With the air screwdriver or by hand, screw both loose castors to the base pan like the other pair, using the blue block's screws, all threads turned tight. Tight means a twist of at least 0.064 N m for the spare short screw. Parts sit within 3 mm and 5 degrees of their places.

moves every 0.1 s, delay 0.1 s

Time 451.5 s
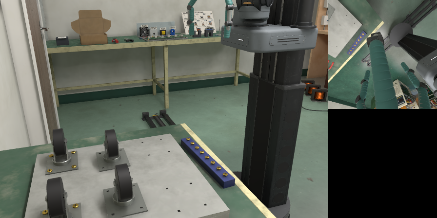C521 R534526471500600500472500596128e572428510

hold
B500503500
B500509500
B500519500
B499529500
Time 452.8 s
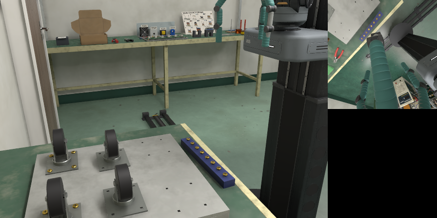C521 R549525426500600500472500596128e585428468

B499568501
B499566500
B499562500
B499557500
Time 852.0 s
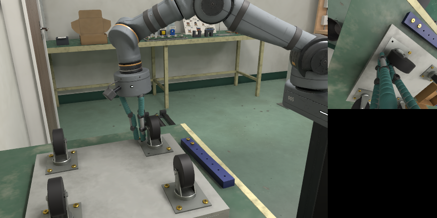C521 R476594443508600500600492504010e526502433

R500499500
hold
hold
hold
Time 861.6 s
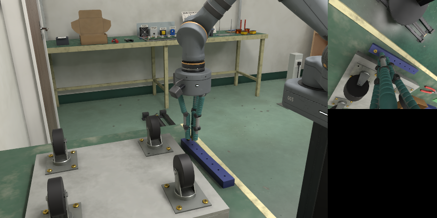C521 R515593441500600500599500511011e559481428

R474460486499476499500
R463462480500465499500
R455469475500459500500
R453479474499456500500
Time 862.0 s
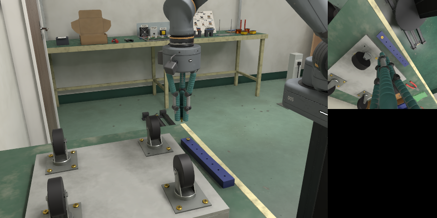C521 R505575436500600501590500544011e557477424

R456493476499458500500e466516495
R462506479499465501500e469521494
R475519485499476501500e477518496
R486528492499486501500
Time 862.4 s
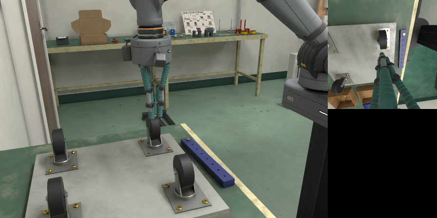C521 R486571426501600501550499587011e543483422

R494534497499494501500
R499536499
R500531500
R500523500
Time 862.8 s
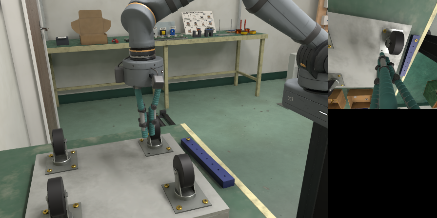C521 R483584424500600500538500592011e537489421

R500514500
R500507500
R500503500
hold
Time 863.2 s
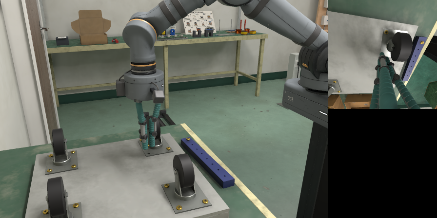C521 R482591424500600500538500592011e536492421

hold
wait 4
R501504500
R501507500
R501507500
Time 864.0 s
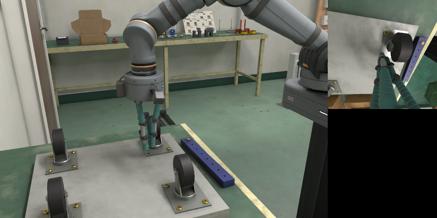C521 R483592424500600500538500592011e536493421

R500505500
R500504500
R500503500
hold
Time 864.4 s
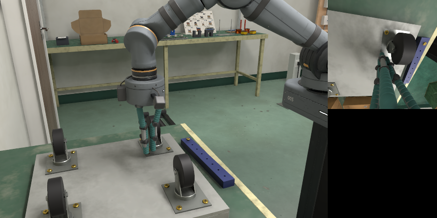C521 R483595423500600500538500592011e535494421

R500502500
hold
R500503500
R500504500
R500505500
R500506500
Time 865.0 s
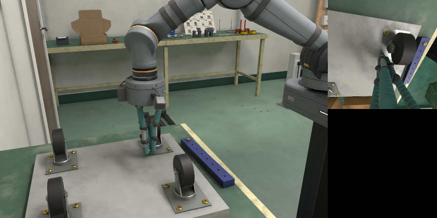C521 R483595423500600500538500592011e535494421

hold
R500507500
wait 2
R500503500
R500500500
R500499500
